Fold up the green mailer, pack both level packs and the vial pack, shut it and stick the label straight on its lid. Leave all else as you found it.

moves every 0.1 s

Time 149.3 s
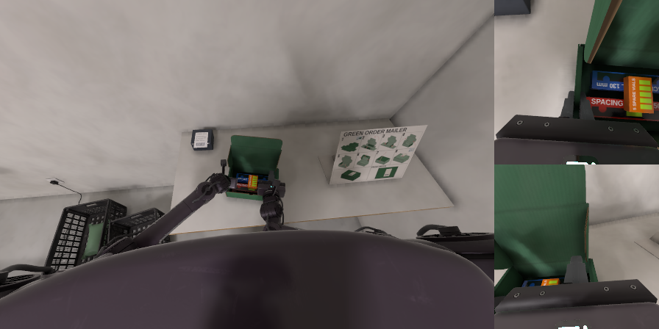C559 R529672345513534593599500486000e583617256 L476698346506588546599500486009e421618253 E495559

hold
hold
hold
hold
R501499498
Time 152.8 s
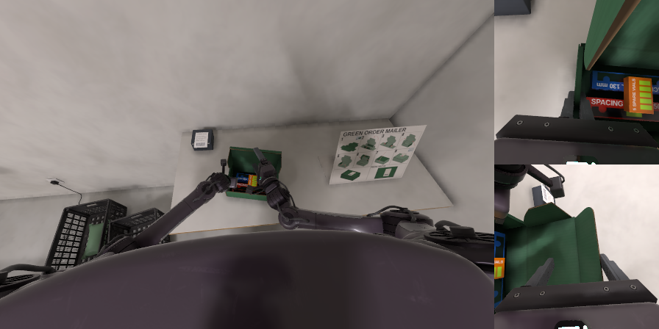C558 R509653352465514593503401516086e596607268 L476698347506588546599500486009e421618254 E495559

R501536499509501497500
R501525504507501498500e478512501
R501523506503500499500
R502521510
R503521516
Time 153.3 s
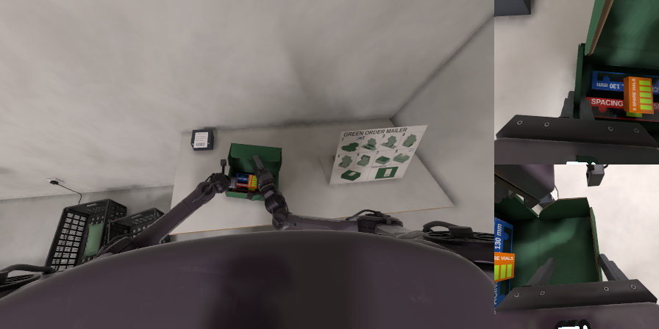C559 R509666356466505594501400506086e585614267 L476698346506588546599500486009e421618253 E495559

R503519521
R503513516
R501506506
R501503501
hold
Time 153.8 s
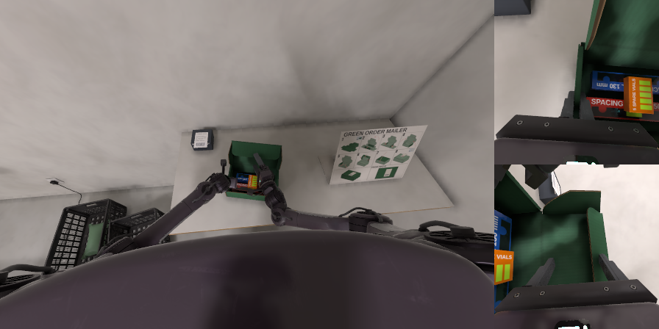C559 R510670361466505594501400506085e580615268 L476698346506588546599500486009e421618253 E495559

hold
hold
R499496491494500501524 L500500499501500500519
R497490482489500501500 L500498499
R497484477485500502500 L500491499
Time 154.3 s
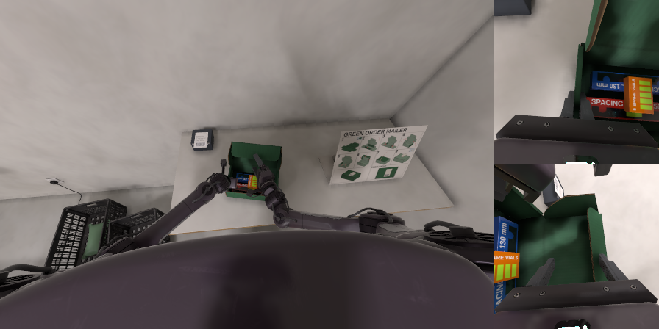C559 R509667356466515593502401517085e586613267 L476697346506588546599500486009e421618253 E495559

R496481477482500503500 L500481499
R497479484480500503500 L500466498502502498500
R498479492480500502500e526478508 L496462497504504496500e482496488
R498480498480499502500 L495475501510510490500
R497482501480499503500 L495493504516516484500
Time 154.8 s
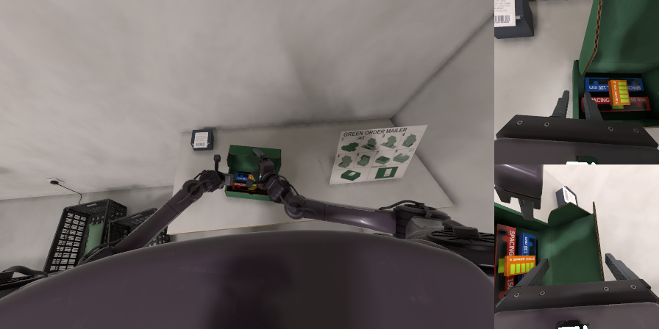C559 R508657351464546581507415552109e601602269 L475683346521582554596492475028e413617247 E495559

R495484503480500503500 L495501504519519482500
R493485504480500502500 L495501503520520481500
R491488507480500502500 L496500502520520481500
R489492509480500503500 L495501501519519482500
R486496511480500503500 L495506501517517483500
